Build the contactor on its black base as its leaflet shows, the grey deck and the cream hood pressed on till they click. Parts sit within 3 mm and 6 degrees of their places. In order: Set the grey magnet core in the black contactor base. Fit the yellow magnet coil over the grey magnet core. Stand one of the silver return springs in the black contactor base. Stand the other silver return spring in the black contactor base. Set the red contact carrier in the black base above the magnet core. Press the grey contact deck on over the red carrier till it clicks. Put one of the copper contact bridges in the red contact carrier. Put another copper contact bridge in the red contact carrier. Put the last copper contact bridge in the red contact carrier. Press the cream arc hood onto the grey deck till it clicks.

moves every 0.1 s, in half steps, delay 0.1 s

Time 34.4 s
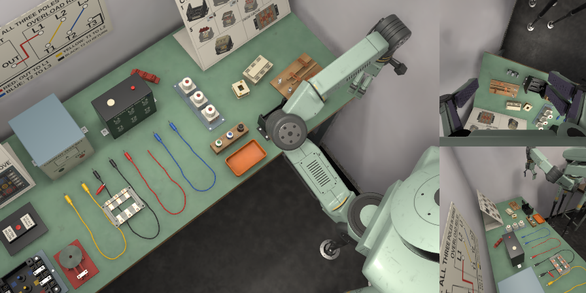C570 R614829425500600500446500416120e548799371

hold
B503501500
B512503500
B525507500
B538510500
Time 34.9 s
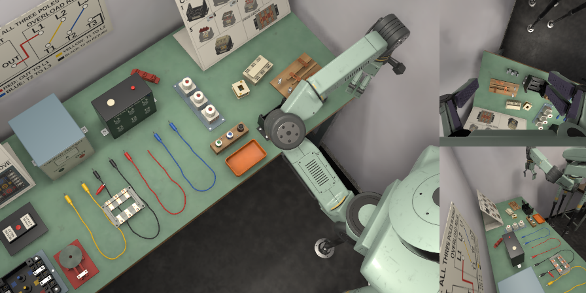C570 R612829426500600500446500416120e547799372

B549514500
B557516500
B562517500
B566518500
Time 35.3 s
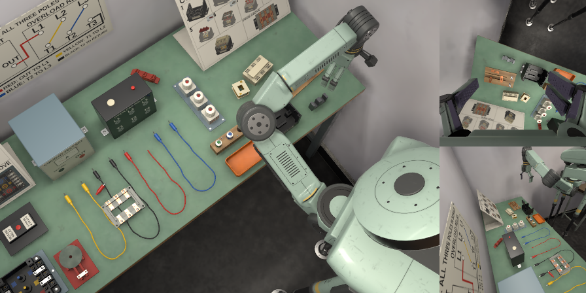C570 R591829432500600500446500416120e529799377

B565518501
B562517501
B558515500
B550513500
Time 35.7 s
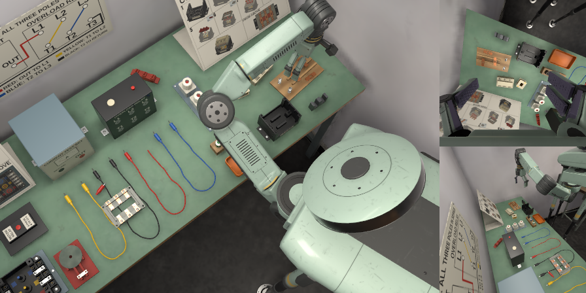C570 R565829441500600500446500416120e502799385

B539511500
B527508500
B514504500
hold
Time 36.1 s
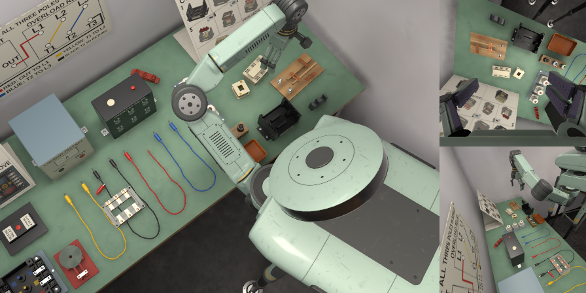C570 R550829445500600500446500416120e485799391

hold
hold
hold
hold
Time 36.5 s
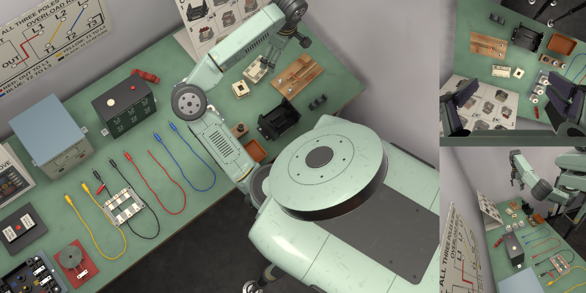C570 R550829445500600500446500416120e484799391

hold
R504504499500498500460
R519520497500484500460
R540542493500468500460
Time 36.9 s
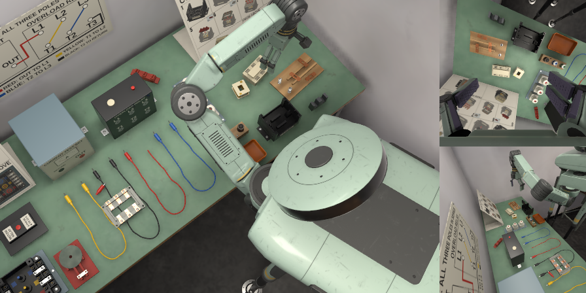C570 R550830445500600500447500415120e484799391

R563562490500450500500e515516529
R577576487500440500500e522538548
R583584488500434498500e529540554
R586586486500432498460e534538552
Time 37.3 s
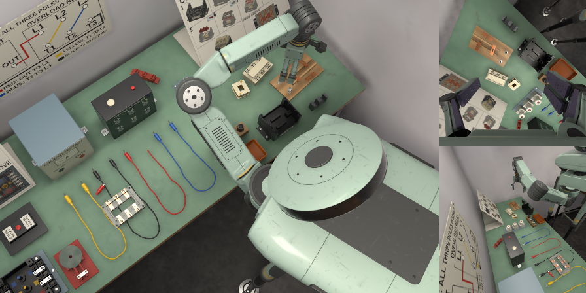C570 R563843443499600500481500402113e488802397

R586584484500432498460e540536551
R586586484500432500460e546530549
R579582487500434500460e546538549
R573574488500440498462e545538544
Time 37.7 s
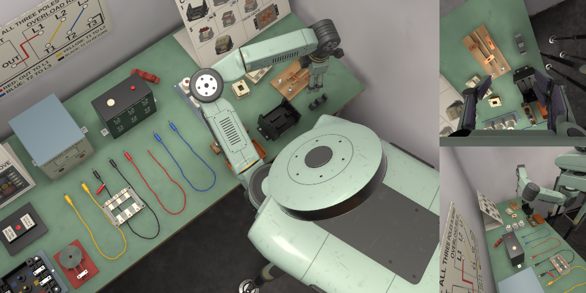C570 R581861441499600500529500404077e496809407

R559570490500454498500
R544566491500464498500
R527560497502476498500
R514550498500486498500
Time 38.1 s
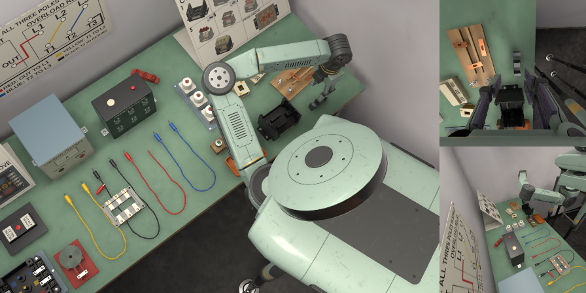C570 R592875439500600500557500418044e504814415

R506538499
R502524500
R500510500
hold
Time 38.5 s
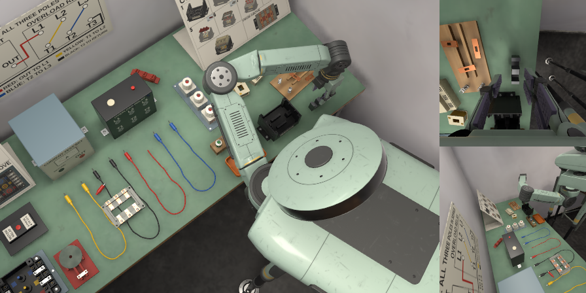C570 R593882439500600500560500420044e505818416

R500500500
hold
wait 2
R505500497
R511498494
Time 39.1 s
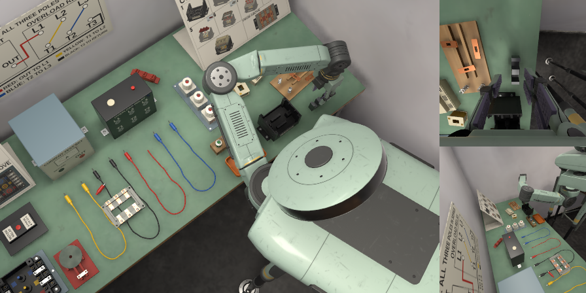C570 R593882439500600500560500420044e505818416

R509498493502502500500
hold
R500500500500500500500
hold
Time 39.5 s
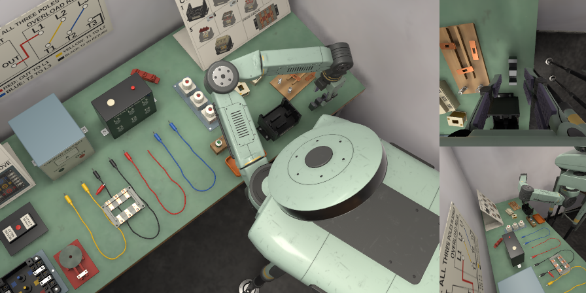C570 R595882438500600501559501419044e506817417

hold
hold
R500522500
R500542500
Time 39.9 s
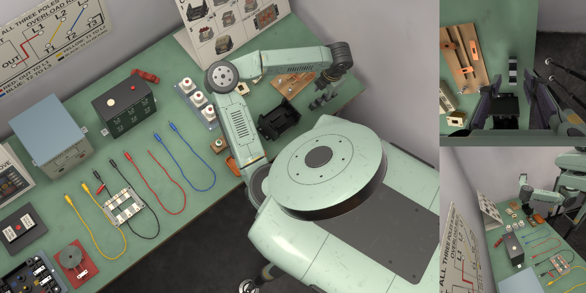C570 R595882438500600500559500419044e507817417

R498554498
R500548500
R500538500
R500528500500500500466
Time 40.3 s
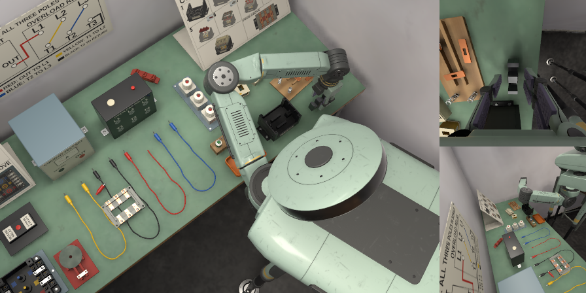C570 R594892438500600500559500419044e506821418

R500516500
hold
R500502500
hold
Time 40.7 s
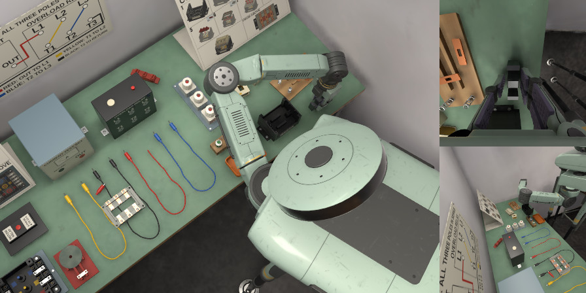C570 R594895438500600500559500419026e507823419

hold
hold
hold
hold
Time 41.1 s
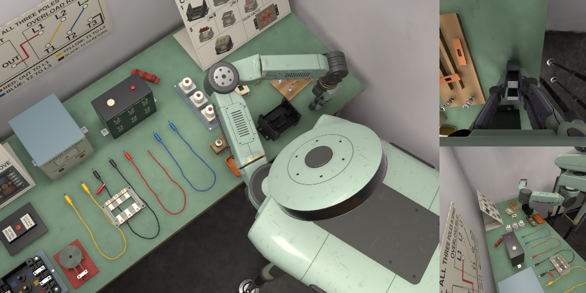C570 R594895438500600500559500419020e507823419

R500474500
R500448500
R500418500
R498406498
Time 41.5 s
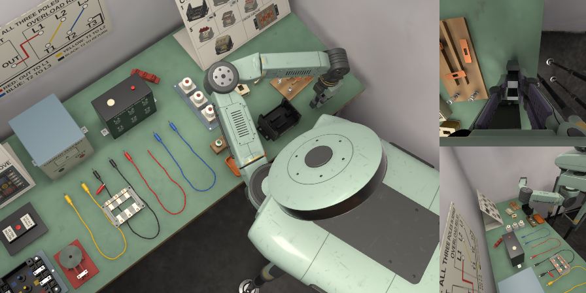C570 R594888438500600500559500419020e506821418

R485404491
R465418482500498500500
R431444466
R405470453500498502500
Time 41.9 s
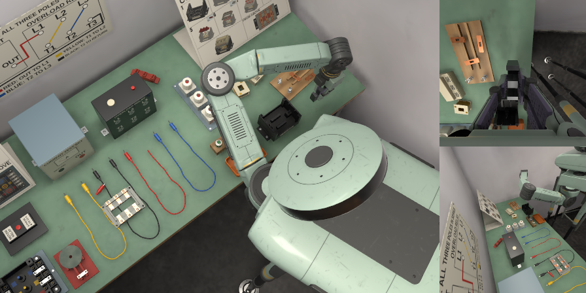C570 R590871435500600501560500420020e503812413

R392488445498496502500
R392496445e401514428
R407502453
R425508463500498502500
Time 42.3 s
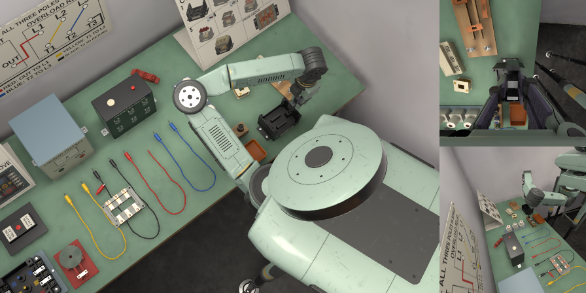C570 R569868424500600501561500421020e484812400

R448516473500498502500
R469522482
R485522493
R494518499
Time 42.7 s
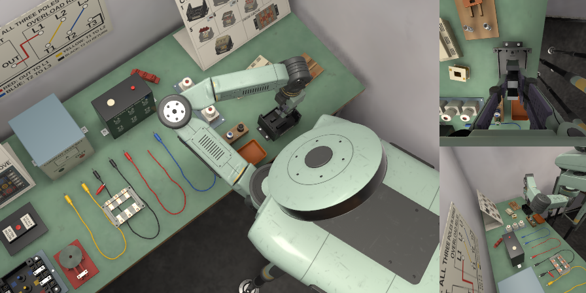C570 R559872419500600501562501422020e474815390

R500508500
hold
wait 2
R500500500
hold
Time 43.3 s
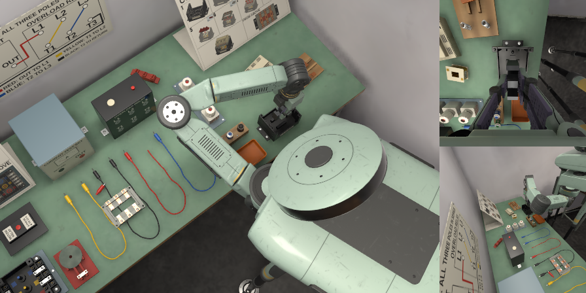C570 R559874419499600500562501422020e474816390

hold
hold
R500516500
R498536500500502500500
R498554500
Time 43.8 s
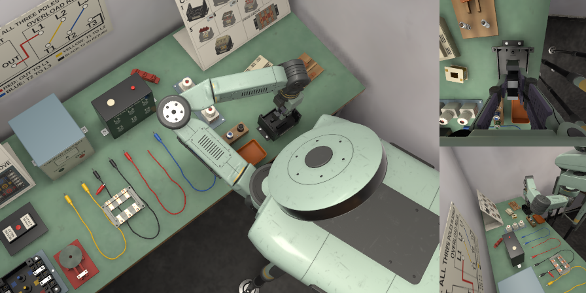C570 R559876419499600500562501422020e473817390

R500556500
R500550500
R500540500
R500528500
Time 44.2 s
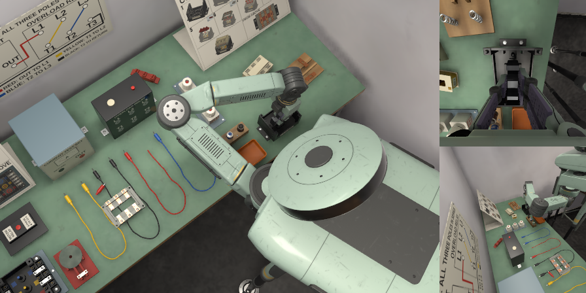C570 R559887419499600500561501421020e473821392

R500522498
R500518500
R500516500
R500510500
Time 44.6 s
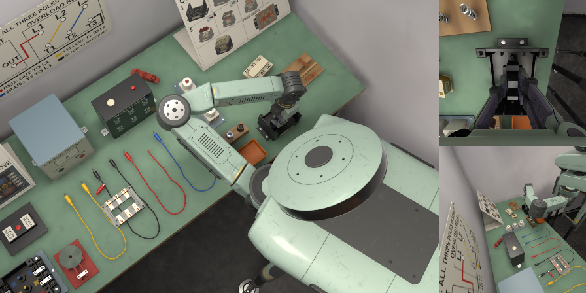C570 R559892419499600500561501421020e473824392

hold
hold
R500502500500500500510
hold
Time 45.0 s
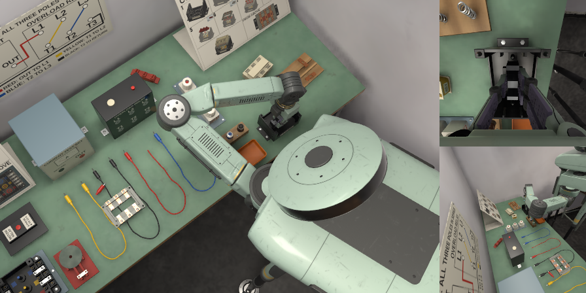C570 R559893419499600501561501421020e473824393

hold
hold
hold
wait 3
R500472500
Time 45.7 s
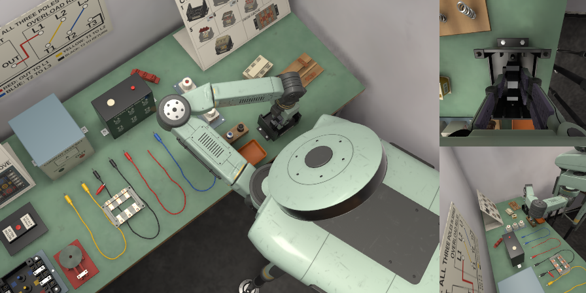C570 R559893419499600501561501421030e473824393

R498442502
R492416509e496474485
R483412517500502500540e493476481
R456428541498506500540
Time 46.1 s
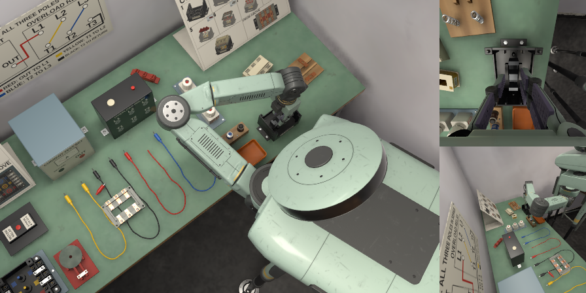C570 R558883420499600501561501421030e473820391

R432456565498512500540
R410480586498514500537
R403496593500516500500
R408504588500514500500
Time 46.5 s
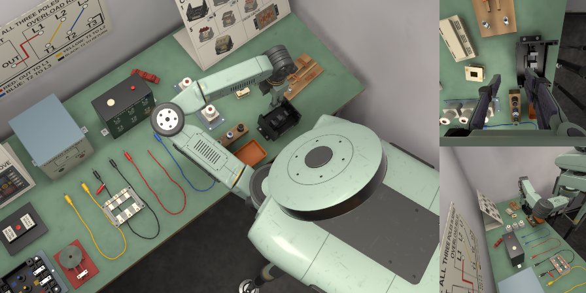C570 R546873431500600500556500417051e469821385

R420510576502512502500
R440526557502510502500
R454542543502508502500
R473552526
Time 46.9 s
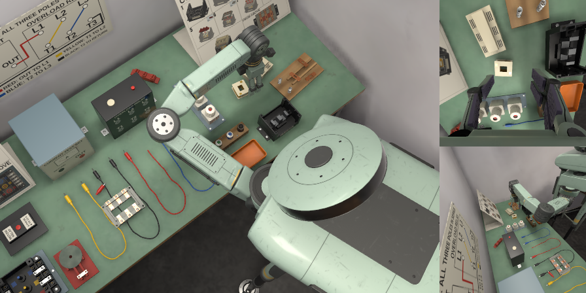C570 R529875446500600499548499412072e466825383

R488550512
R497538504
R500524500
R500512500
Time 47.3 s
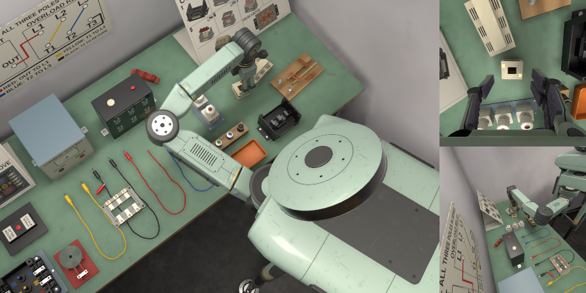C570 R526884450500600499547500412072e465830384

hold
hold
hold
hold
R502520502500502500500
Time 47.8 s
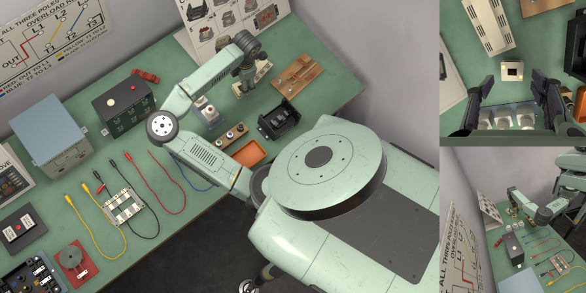C570 R526886450500600500547500412072e465831383

R502540502
R502550502
R502546502
R500536500
